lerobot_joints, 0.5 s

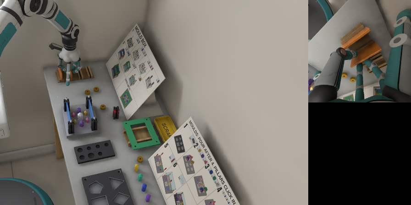R joints -44 57 85 0 37 45, 490 419 58, 0 1 -100, 100 -2 0, 24, tips 0 -20 147, 110 -36 131, 12 16 147, -11 16 146, -113 -36 129. Torso joints 780. Base. Camera 204 -952 1335, 36 60 -72, 92 -36 15
{"j1.pos": -44.1, "j2.pos": 57.1, "j3.pos": 85.0, "j4.pos": 0.3, "j5.pos": 37.5, "j6.pos": 45.0, "grip.pos": 15, "thumb_x.pos": 0.0, "thumb_y.pos": -20.2, "thumb_z.pos": 146.6, "index_x.pos": 110.4, "index_y.pos": -36.3, "index_z.pos": 131.4, "middle_x.pos": 11.7, "middle_y.pos": 15.8, "middle_z.pos": 146.6, "ring_x.pos": -11.4, "ring_y.pos": 16.1, "ring_z.pos": 146.3, "little_x.pos": -112.8, "little_y.pos": -36.5, "little_z.pos": 129.3, "t1.pos": 780.0, "forward.pos": 0.0, "left.pos": 0.0, "turn_left.pos": 0.0}

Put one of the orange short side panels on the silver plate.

{"j1.pos": -44.3, "j2.pos": 57.3, "j3.pos": 84.7, "j4.pos": -0.2, "j5.pos": 37.8, "j6.pos": 45.8, "grip.pos": 4, "thumb_x.pos": 0.0, "thumb_y.pos": -10.6, "thumb_z.pos": 146.6, "index_x.pos": 113.8, "index_y.pos": -36.1, "index_z.pos": 128.8, "middle_x.pos": 6.2, "middle_y.pos": 8.4, "middle_z.pos": 146.9, "ring_x.pos": -6.7, "ring_y.pos": 8.9, "ring_z.pos": 146.5, "little_x.pos": -113.1, "little_y.pos": -36.5, "little_z.pos": 129.1, "t1.pos": 780.0, "forward.pos": -0.2, "left.pos": -0.2, "turn_left.pos": 0.0}
